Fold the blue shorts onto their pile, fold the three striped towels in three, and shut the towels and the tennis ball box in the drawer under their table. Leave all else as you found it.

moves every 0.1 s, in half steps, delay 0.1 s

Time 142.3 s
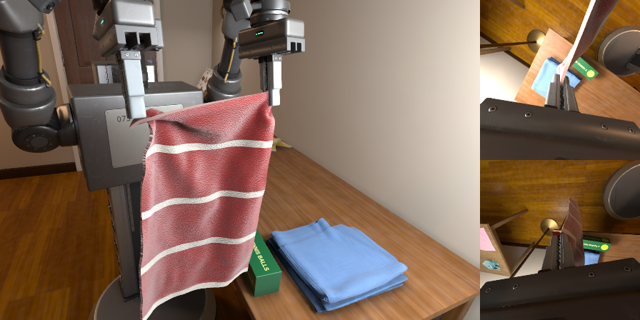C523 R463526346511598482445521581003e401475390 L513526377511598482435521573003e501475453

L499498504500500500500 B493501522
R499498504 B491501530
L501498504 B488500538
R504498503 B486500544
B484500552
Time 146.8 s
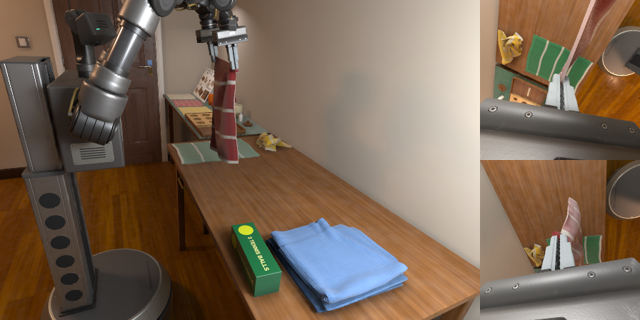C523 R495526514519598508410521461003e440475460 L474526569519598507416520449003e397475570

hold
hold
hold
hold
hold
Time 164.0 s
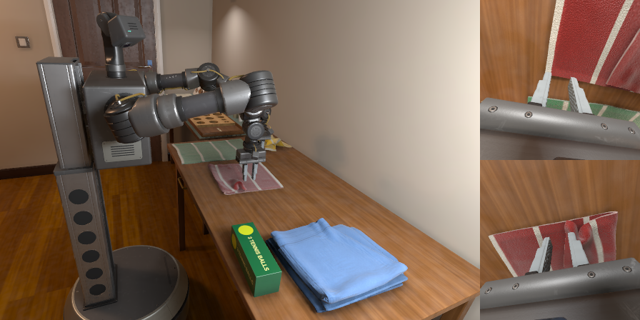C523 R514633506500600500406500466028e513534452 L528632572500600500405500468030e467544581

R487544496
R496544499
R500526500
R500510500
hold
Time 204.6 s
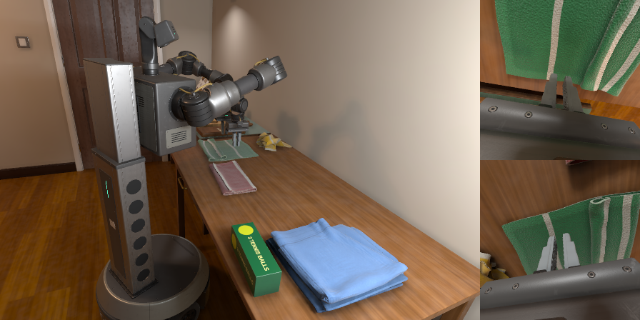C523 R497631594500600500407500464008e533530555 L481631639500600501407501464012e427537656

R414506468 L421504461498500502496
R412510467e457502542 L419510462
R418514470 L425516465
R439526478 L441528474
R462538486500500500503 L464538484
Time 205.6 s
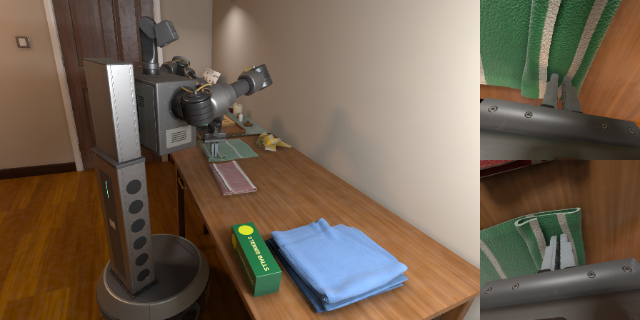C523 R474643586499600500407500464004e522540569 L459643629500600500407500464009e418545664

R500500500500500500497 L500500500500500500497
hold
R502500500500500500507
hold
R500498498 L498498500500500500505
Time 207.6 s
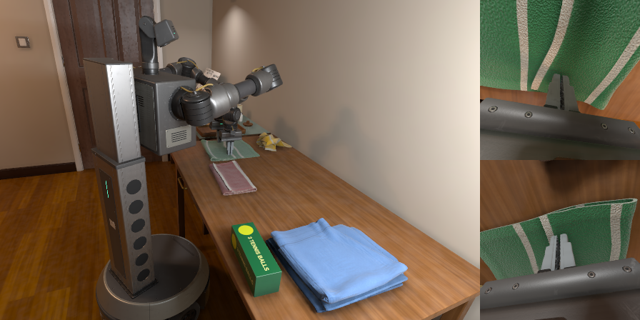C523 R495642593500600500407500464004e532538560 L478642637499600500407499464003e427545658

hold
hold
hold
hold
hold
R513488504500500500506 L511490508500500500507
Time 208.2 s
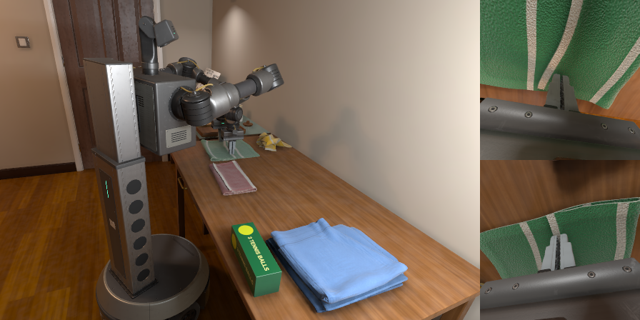C523 R496642594500600500407500464004e533538558 L480642638500600500407500464003e429545657

R531478507500500500516 L523478518500500500517
R549472512 L536472526
R561474514500500500504 L545474532500500500508
R566482517 L553484535
R570492519500500500503 L556492540500500498503
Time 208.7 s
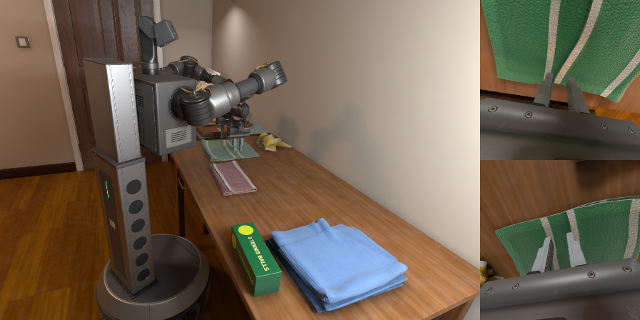C523 R507636596500600500407500464024e537534552 L488636644500600500407499464025e434543652

R571502522 L558500540
R567506521e508502491 L557506538502500500500
R556506519 L548508530
R540504513 L535504522
R521502507 L518502513
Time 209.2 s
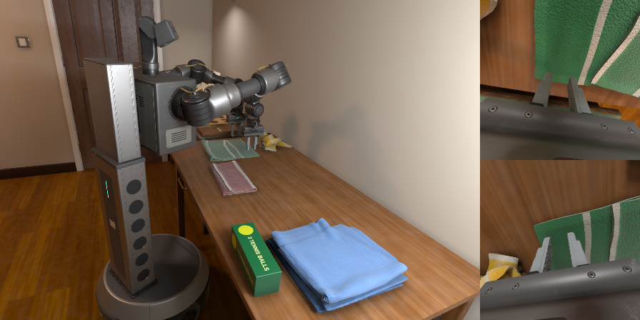C523 R523637601499600500407499464027e539535550 L502637652499600500407499464028e444547641

R506500503500500498503
hold
hold
hold
hold
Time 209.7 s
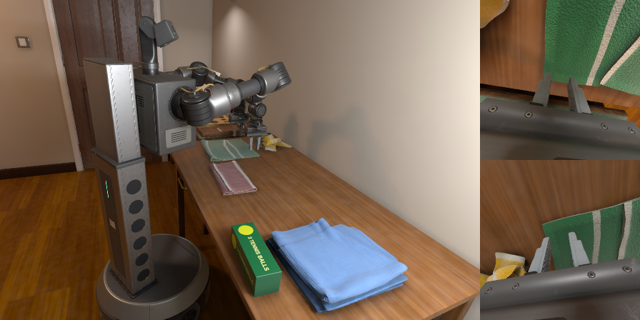C523 R526637602500600500407500464030e539535550 L504637654500600500407500464028e446549639

R508508501500502500500 L506508503500498500500
R513518504 L513518504500496500500
R512526504500502500500 L512526502500496500500
R506528501 L508526501500496500500
R502528500500502500500 L502526500
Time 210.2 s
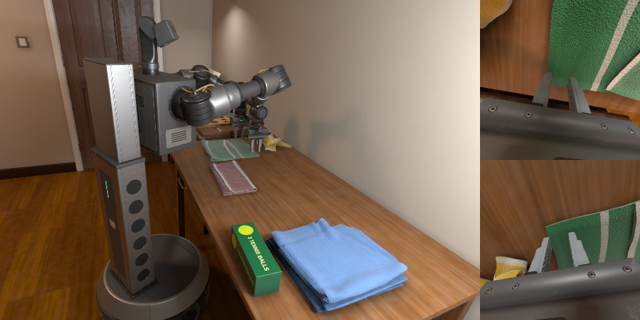C523 R528642602500600500406500465030e539539551 L506642655499600500408500461028e449554635

R500526500 L500526500
R500516500 L500518500
R500506500500500500497
hold
hold
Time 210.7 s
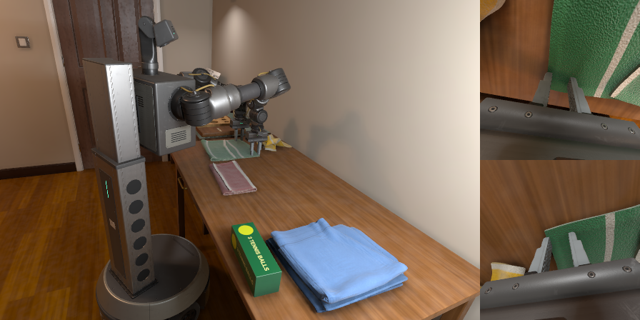C523 R528645602500600500406500466030e539542552 L506645654500600500408500461028e450556635

R500506500500500500496
hold
R502506498500500500503
hold
hold
hold
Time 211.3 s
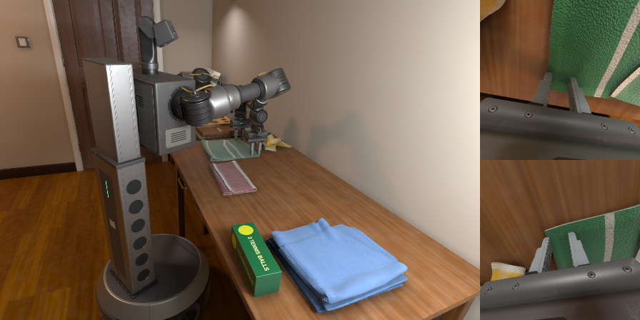C523 R528645602500600500406500466029e539542551 L506645654500600500408500461028e450556635

R498506498500500500494 L498506500500500500496
R496504497500500500490 L496506499500500500490
L496506499500500500490
R498506498498500500494 L496506499500500500496
R496506497 L494506499
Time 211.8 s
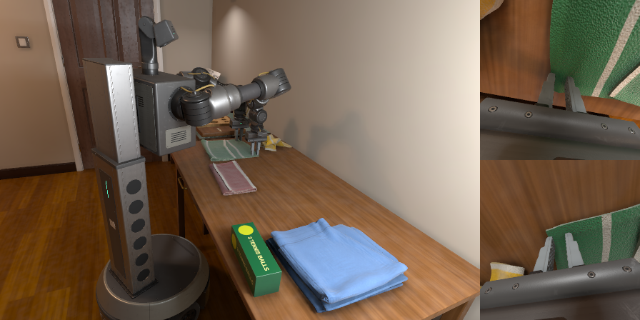C523 R528645602500600501406500466015e540542551 L506645654500600501408500461015e449556636

R494504497500500502495 L494506499498500500495
R494504497 L494506499
R496506497498500500497 L494506499500500502497
R494506497 L494506499
R494506497 L494506499500500500495
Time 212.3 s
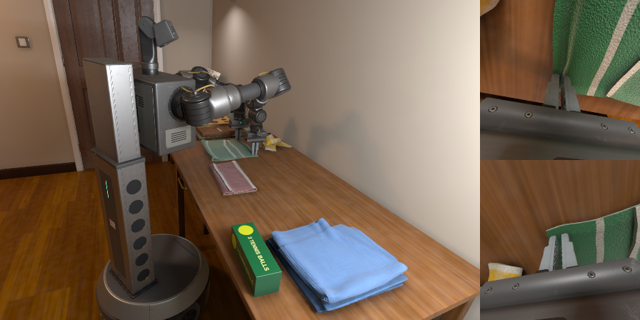C523 R527645602500600500406500466008e540542551 L505645654500600500408500461006e448555638

R494506497 L494506499
R494506497 L494506499
hold
L496506501
L496506501
hold
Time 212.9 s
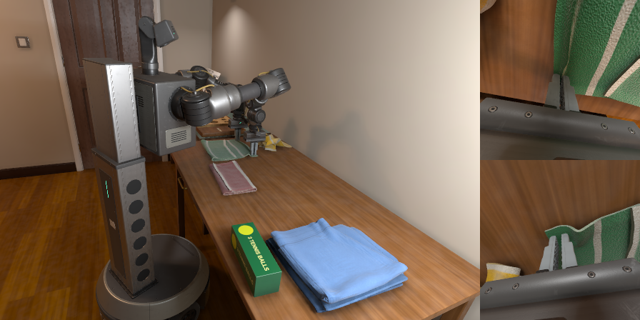C523 R526645601500600500406500466008e539541551 L504645653501600500408501461004e446554639

hold
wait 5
R498494498 L496494499500502502500
R495480495 L492480499500504502500
R491464494500500500500e500468490 L490464496500506500500
R485454492500500498495e495460491 L487452494502508498500
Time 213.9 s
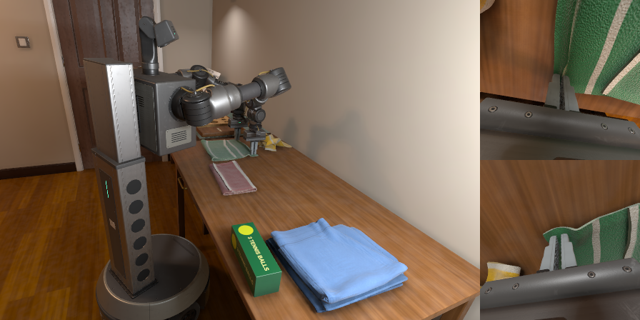C523 R525642601500600500406500466005e539538550 L503642653500600500407500463004e445550641

R480450489501500496500e493460493 L481450491503506496500
R474452488501500496500e493460491 L477452490501502496500
R470460487503500496500 L475458490501500496500
R466464486503500494500 L471464489503500494500
R462470484501500492500 L470470487503500492500
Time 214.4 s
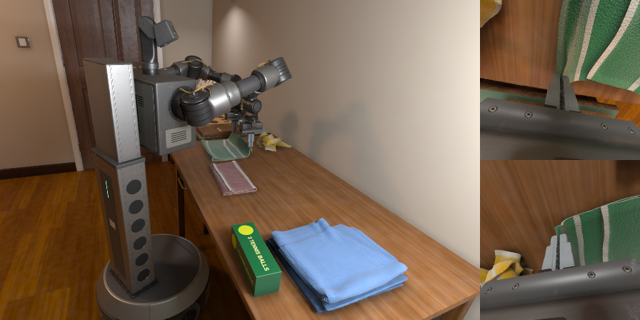C523 R518630598503600502406504466003e538528548 L498630651503600502406504466004e435539649

R460474483501500492500 L468474487502500490500
R456478483504500490500 L464478486502500490500
R456480483504500490500 L462480486504500490500
R455486480504500490500 L460484483504500490500
R455490480504500490500 L460490481504500490500
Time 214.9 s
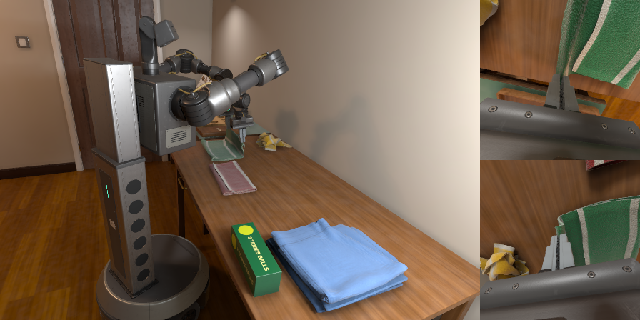C523 R507624594512599504407512466003e532523551 L488624647512599504407513466004e422534658

R453498480504500490500e463484528 L460500483504500490500
R453508480504500490500e458488536 L462508484504500490500
R455514480504500490500 L462514484504500490500
R457518481504500490500 L462518484504500490500
R457522481504500488500 L462522484504500490500
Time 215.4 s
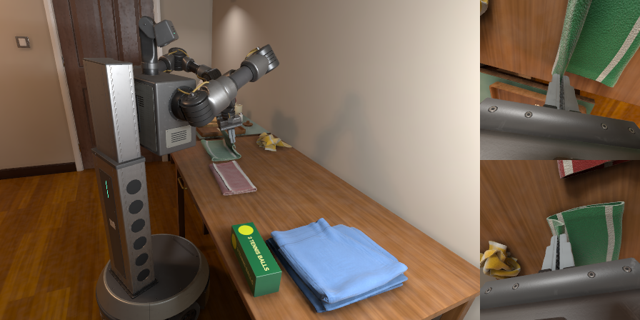C523 R495625589520598508408522467003e522521561 L478625643521597508408522466004e413534665

R460524483504500488500 L466524484504500490500
R462528484504500490500 L468528487504500490500
R468532485503500492500 L472532487504500490500e486518510
R472538485503498492500 L476538488504500490500
R474540488504500490500 L478542488503500492500
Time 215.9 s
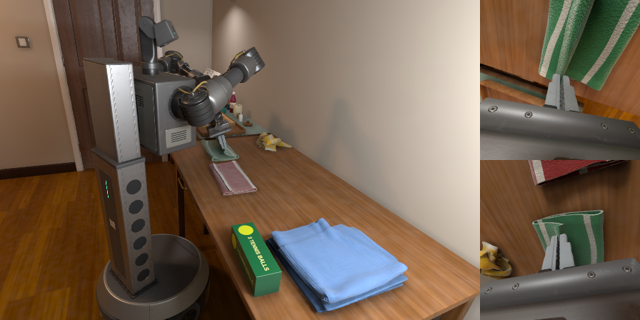C523 R485632585529595511411531467002e508527574 L469632639529595511411531467004e408540668

R479536491501500492500 L481536491503500494500
R485528493501500496500 L487528496503500494500
R495514495 L494514497
R498504498
hold
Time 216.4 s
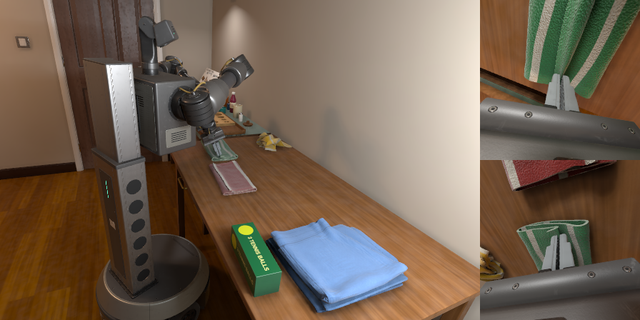C523 R481639583533594512412535468002e501533579 L465639638533593512412536468004e407545670

R500500500500500498500 L500500500
hold
hold
R500496498497500508510 L500496500497500506510
R500490500493500515522 L502490498494500513520
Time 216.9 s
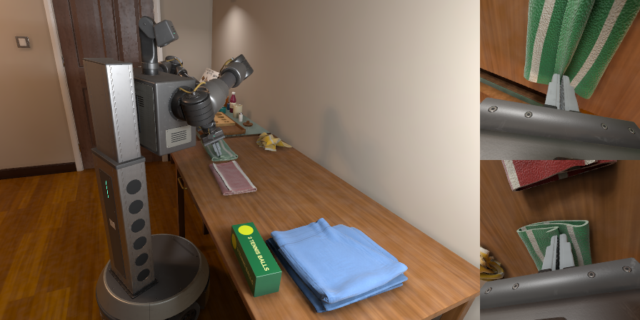C523 R481639583534593512412536468002e500533579 L465639638533593512412536468004e407545670

R502490502492500523500 L505490497492500523500
R503492505490500527526 L505492497491500529518
R507496509487500530500 L509494497489500531500
R512498516487500530508 L512498498487500530507
R513500518489500531500e571514449 L514500498487500530500
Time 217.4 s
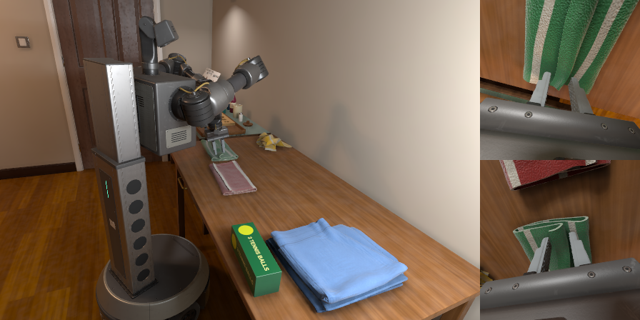C523 R481637584513599504407514466032e519532569 L467637637513599505407514466032e414541666

R512500516489500531503 L512502498489500531504
R506504511489500531500 L507504495489500531500
R501510506489500531500 L501508494489500529500
R499512504492500525500 L499510496490500523500
R500512502495500517500 L499510496493500517500
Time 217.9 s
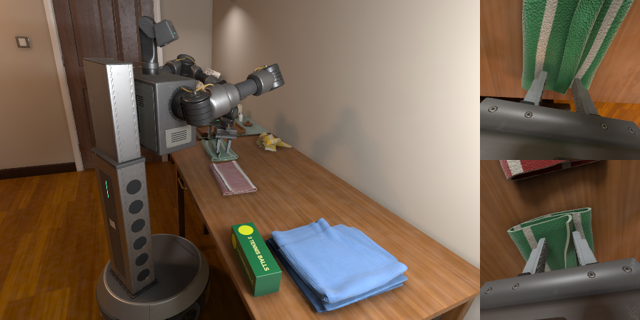C523 R484638588485599494407484466043e534538557 L469638636485599494407484466043e427542657

R498506502 L498506498
R498502500498500502503
hold
hold
R500500500500500500497
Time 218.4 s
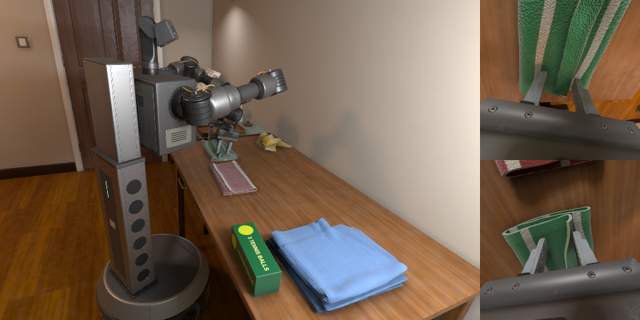C523 R484640588477597491409476466046e537542555 L469640636477597492409476467043e431544654

hold
L500500500
hold
hold
R491500494 L490500496
R479500491500500500503 L481500493
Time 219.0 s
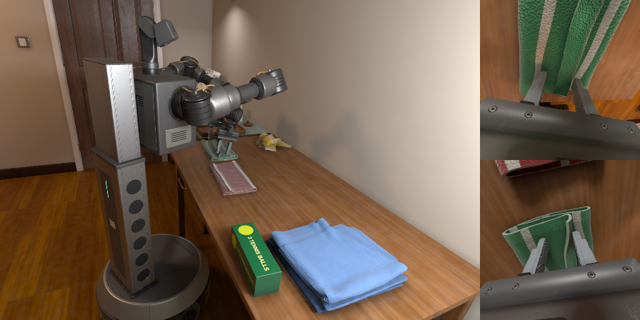C523 R483640588477597491409475466043e537542555 L468640636477597492409476467043e431544654

R468500487 L470500487
R462500486 L464500486
R460500483 L462500486
R458498483e483498517 L460498485
R458496483e483496517 L458496483
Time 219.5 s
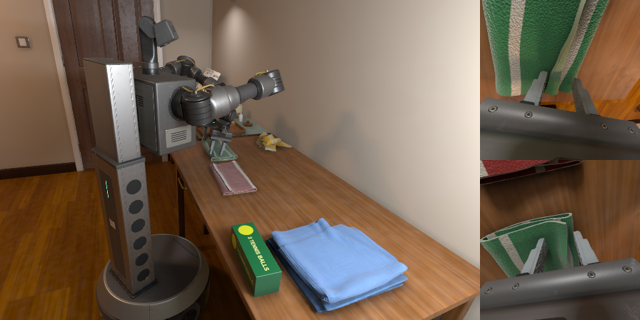C523 R474640584477597491409476466046e534543558 L460640633478597492409476467043e426543658

R458492483e479496519 L456494483
R466488486 L462488484
R477484492500500498500 L473484490500500498500
R488476496503500496500 L483476493503500494500
R496468499503500494500 L491468494503500492500
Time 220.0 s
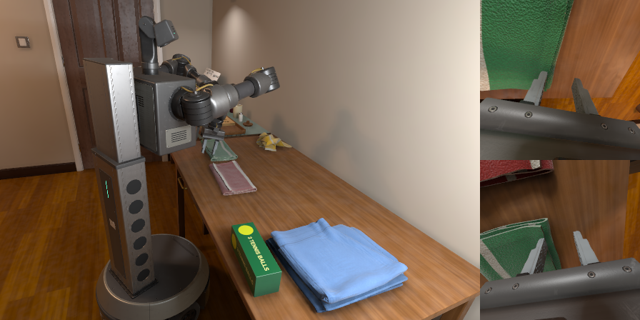C523 R466636581479597492409477466046e529540562 L450636629480598493408479466043e418541663

R498458498503500494500 L494460497503500492500
R498452500503500494500 L496454499503500492500
R500458500501500496500 L498458500501500492500e480462499
R502468500501500496500 L500466500501500494500e484468497
R502482500 L500482500
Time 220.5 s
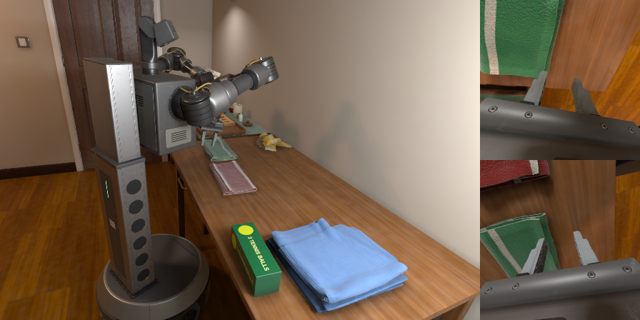C523 R465626581483598494408482466046e527530561 L449626629487599495407486466043e413532664

R500494500
hold
hold
R511500510498492498500 L507500507500492498500
R523500520499482494497 L514500516501484496500
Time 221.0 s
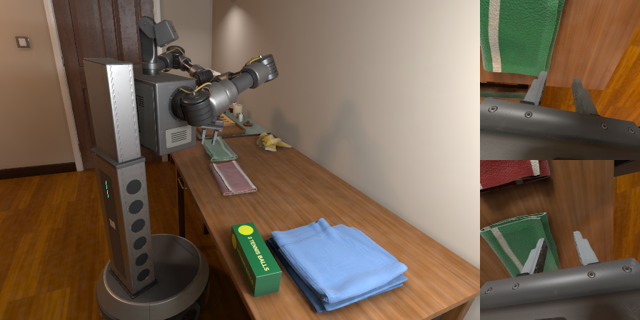C523 R466625582484599493408483464046e526529561 L450625629488599495408486464043e412531664

R535498532500474488500e478480511 L520500526499474492500
R542498541500468486500e469476513 L525500532500468490500
R546498544501464484500e467478515 L529498535500466490500
R548500544501464484500e467482517 L531498535500466490500
R548498544501464484500e467482517 L531498535500466490500
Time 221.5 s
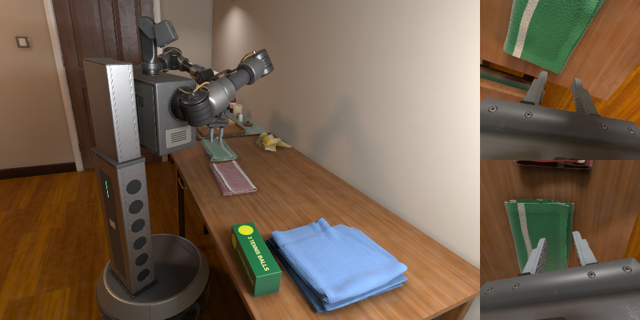C523 R477625592499600490421493439043e520524564 L457625637497600492420493440043e407534667

R549498545499464484500e465484517 L531498535500464490500
R548498544499464484497e465486517 L528498537500464488500
R546498544501464484500e467488515 L528498537500466488503
R547498546500464486500e469490515 L529498535502466490500
R547498546500464486500 L529498535502466490500
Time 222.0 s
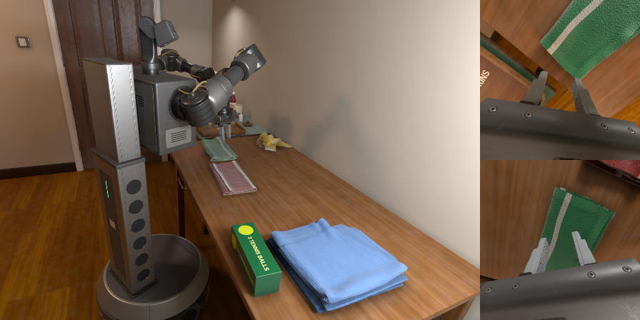C523 R490624604516598492445501416040e511521569 L465624647509599493443499418046e403536669

R547498546501464484500 L531498535500466490500
R546498544501464484500 L528498537500466490500
R545496546501462484500e486510512 L528498537500466488500
R545498546501464484497e494518511 L528498537500466490500
R547498546500464486500e500524510 L528498537500466490500
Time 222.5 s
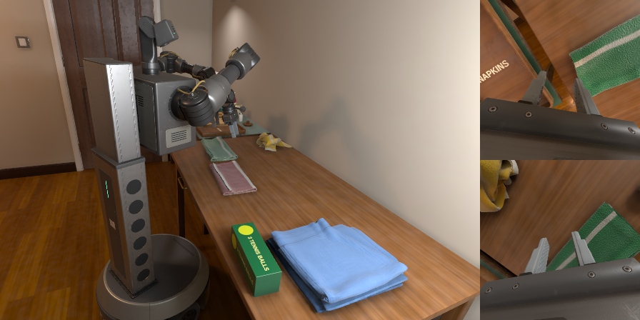C523 R503624616531595499477507403038e506522572 L473624657520598497473503404046e401540671

R547498546500464486500e501518508 L528498537500466490500
R545498546501464484500e495510507 L528498537502466490500
R543496548501464484500e497514508 L528496537502466490500
R543496548501464484500e512524504 L528498537500466490500
R545496548501464484497e514522502 L528498537500464488500
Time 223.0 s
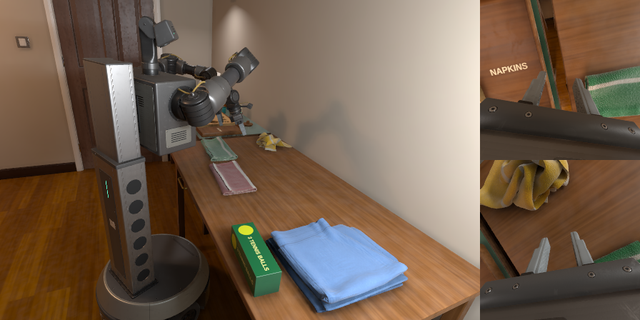C523 R514623627541591509508507401037e506525574 L480623666528596504501504400046e402542671

R547498548500464486500e512518502 L528498537502466488500
R545496548500464486500e516522501 L526496539500466490500
R543496548501464484500e525528496 L526496539500466490500
R541496545501464484500e529532495 L526498537500466490500
R534498538500470488500e527530494 L523498530501472492500
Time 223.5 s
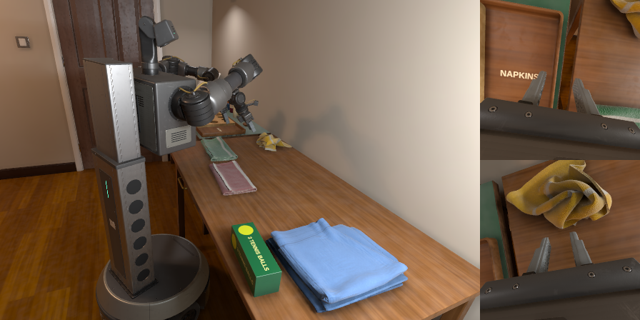C523 R527622640548584524541502409034e510532574 L488623676535593513533501406046e404544671

R526498529499480492500 L517498521501480494500
R512498514501488496500 L506498511501490496500
L499498504
hold
R500500500
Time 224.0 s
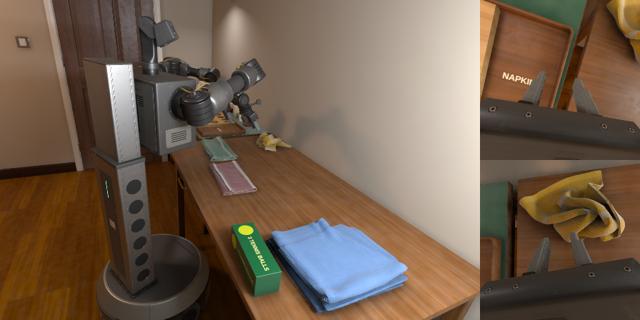C523 R531622645549582530553500415034e514536573 L491622680536591518545500410046e406546670

B501500499
B509500490
B524499475
R508504501 L508504501 B538499459
B547498451
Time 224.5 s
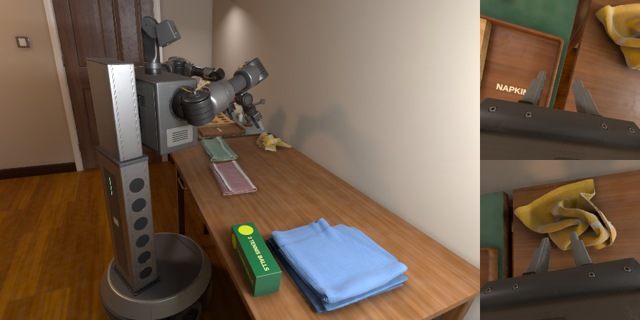C523 R545621642551582527547500411034e524536572 L507622680538591516538500408046e422546677

R510508500 B548498450
B541498457
B527499471
R488490496500500498500 B512500488
R486490498 L487490496
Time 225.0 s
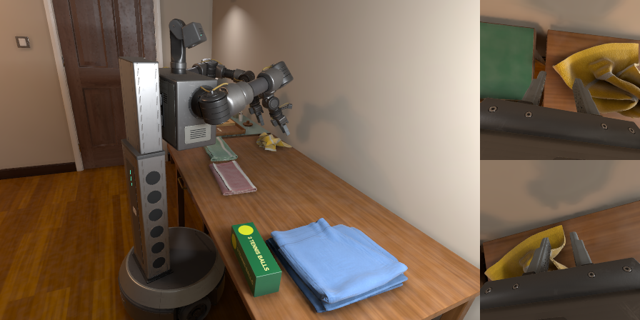C523 R575623635553583519534500406034e542535568 L543623678538592510525500403046e456546685

hold
hold
R506504501
L508510503
hold
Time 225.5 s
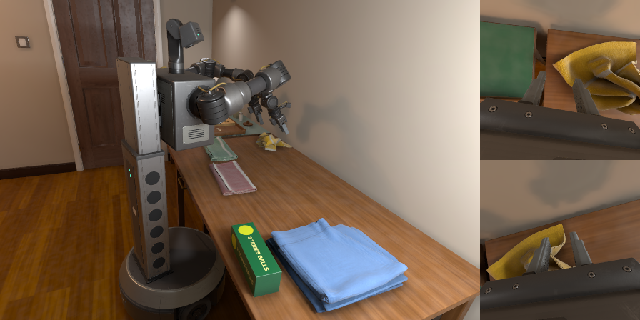C523 R573622635554582520534500406034e541536569 L540623677539591510526500403046e455546685

hold
hold
hold
hold
R507506505 L506504501500508502497
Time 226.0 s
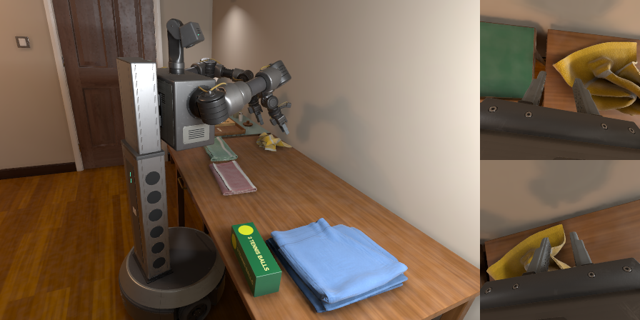C523 R573622635554582520534500406034e542536569 L540623677539591510525500403046e455546685

R513510510500498498497e503522505 L510504500500518502500
R517520517e501530508 L516510501500528502500
R521528520503498496500e503538509 L520518499501536504490
R521530520503498496500 L520524499501538506500
R519530517503498496500 L516526499499538506496
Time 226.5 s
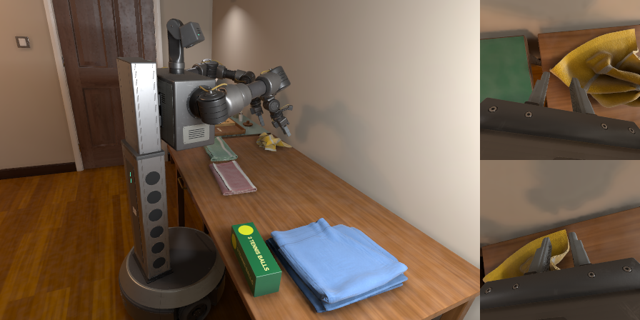C523 R578628639555581521536500407031e542544571 L544626677537593500499501400035e459547683

R516530513503496496500 L514526498499538504500
R511532510503496496500 L511530498501538504500
R509534508e504538503 L509534497501530504500
R507536507500500498500e502544500 L509538497501520504500
R508540503500500498500e504546503 L507544497501512504500
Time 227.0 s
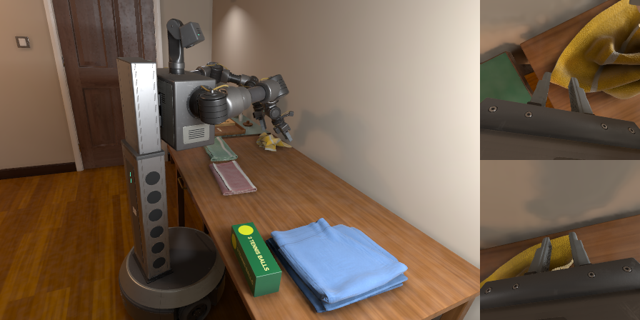C523 R581637642557579523537500407031e542553572 L547635677531594490470500405031e466552678

R504540503e500538500 L507548497502506502500
R502534500 L502544498500504502500
R500524500 L500532498500504502497
R500510500 L500516498502502502508
R498506500500500500497
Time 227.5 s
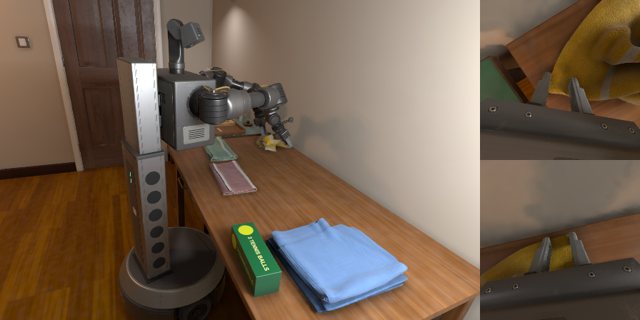C523 R582643642557579523538500407031e542559572 L548644676529595489466500406029e469557675

R500506500 L502508500500500500500
hold
hold
hold
R500506502500500502497 L500508498500500500495
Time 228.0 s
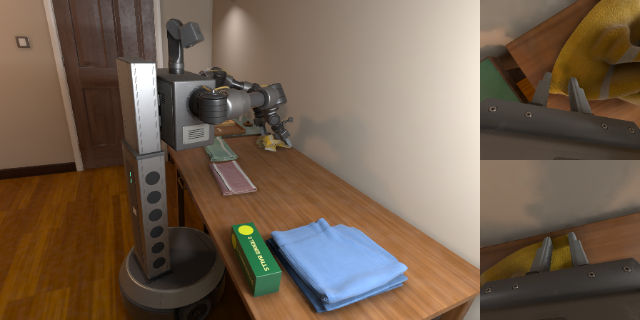C523 R582643642557578523538500407028e542560572 L548644676529595489466500406029e470557675

R499506504500500502490 L498508498500500500490
R497506504 L499508496
R497506504498500502497 L498506498502498500495
R497506506
R497506506500500500495 L498508498500500500495
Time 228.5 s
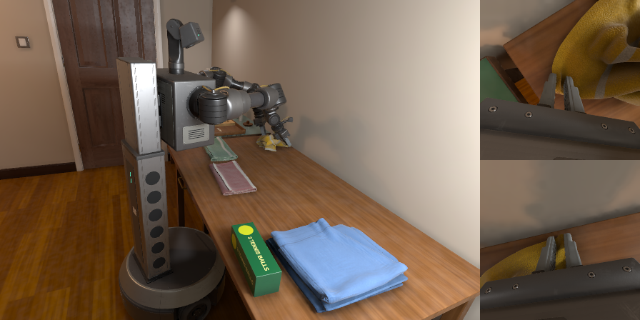C523 R581643643557579523537500407015e541560573 L548644675529595490466500406015e469557675

R497506506 L499506496
R497506506500500502497 L499506496500500502497
R497506508 L497506495
R497506506500498502495 L497506495
R497506506 L497506495
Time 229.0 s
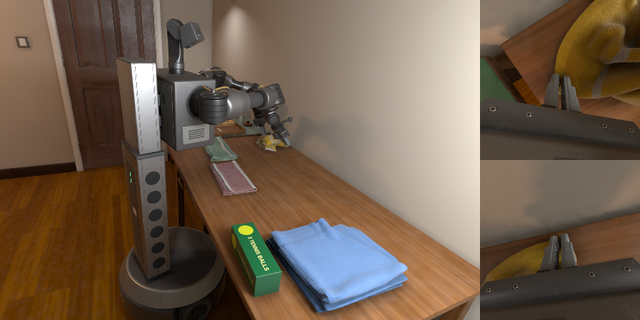C523 R581643644557579523538500407003e540560574 L547644674529595490466500406006e469557676

R497506506500500500500 L499506494
hold
hold
hold
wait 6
R498498500505496507500 L498498500
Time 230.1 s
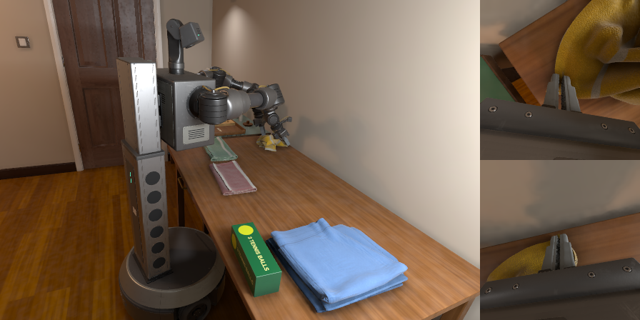C523 R581643645558578523537500407003e539561575 L547644674529595490466500406006e469557676

R498488500510494512500 L498486500
R502474498517490519500 L498472500
R501460496521488522500 L496458497502502502500
R499448494521488520500 L494448499502504502500
R497446493517490517500 L494444499504504501500
